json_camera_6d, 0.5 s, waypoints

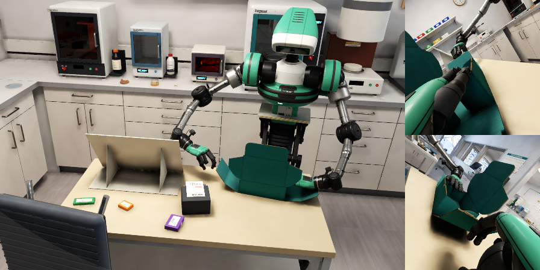R 29 154 1741, 38 91 17, 74 -19 -64, 43, tips 15 18 125, 24 76 125, 6 76 125, -10 40 66, -21 39 60. L 409 259 1683, -50 64 58, 80 59 4, 29, tips 49 -105 75, 27 -143 97, 4 -154 102, -18 -145 97, -39 -123 85. Base. Camera 1818, 3 -89 -45
{"right": {"position": [0.029, 0.154, 1.741], "rotation": [0.554, -0.368, 0.747, 0.741, -0.192, -0.644], "gripper": 0.043, "thumb": [0.015, 0.018, 0.125], "index": [0.024, 0.076, 0.125], "middle": [0.006, 0.076, 0.125], "ring": [-0.010, 0.040, 0.066], "little": [-0.021, 0.039, 0.060]}, "left": {"position": [0.409, 0.259, 1.683], "rotation": [0.324, -0.488, 0.811, 0.803, 0.594, 0.036], "gripper": 0.029, "thumb": [0.049, -0.105, 0.075], "index": [0.027, -0.143, 0.097], "middle": [0.004, -0.154, 0.102], "ring": [-0.018, -0.145, 0.097], "little": [-0.039, -0.123, 0.085]}, "base": [0.000, 0.000, 0.000]}

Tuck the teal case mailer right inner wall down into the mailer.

{"right": {"position": [0.045, 0.151, 1.731], "rotation": [0.525, -0.380, 0.762, 0.747, -0.224, -0.626], "gripper": 0.043, "thumb": [0.014, 0.018, 0.124], "index": [0.024, 0.076, 0.125], "middle": [0.006, 0.076, 0.126], "ring": [-0.010, 0.040, 0.066], "little": [-0.021, 0.038, 0.059]}, "left": {"position": [0.410, 0.270, 1.690], "rotation": [0.318, -0.508, 0.801, 0.821, 0.570, 0.035], "gripper": 0.031, "thumb": [0.050, -0.103, 0.078], "index": [0.027, -0.143, 0.097], "middle": [0.004, -0.154, 0.102], "ring": [-0.018, -0.145, 0.097], "little": [-0.043, -0.120, 0.088]}, "base": [0.000, 0.000, 0.000]}
